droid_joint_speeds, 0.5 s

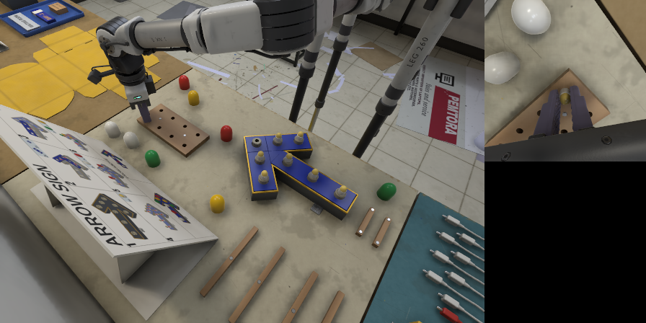R joints -3 96 108 81 81 73 -47, 720 -338 30, 0 1 -100, -48 -87 0, 15. Torso joints 646. Base. Camera 977 205 548, -48 -36 -80, -64 77 4

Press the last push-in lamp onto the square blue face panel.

[-0.08, 0.12, -0.09, 0.10, -0.08, 0.09, -0.01, 0.94, 0.000, 0.000, 0.000, 0.000]
